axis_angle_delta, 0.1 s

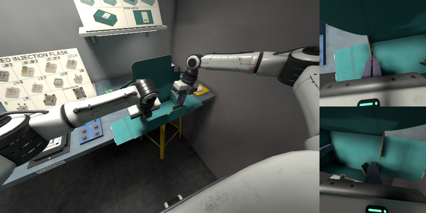R 502 -288 824, -2 21 -98, 12 -97 -21, 0. L 513 -83 819, 39 5 -92, 12 -99 0, 3. Base. Head -22 44. Camera 144 -30 1253, 67 -27 -69, -38 -93 0

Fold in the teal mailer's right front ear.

right position: -2.4 1.0 -0.2; rotation: 1.00 0.09 0.00 0.5; gripper: 0.0
left position: -0.1 0.1 -1.6; rotation: -0.13 0.92 -0.37 1.3; gripper: 0.2
base: 0.0 0.0 0.0
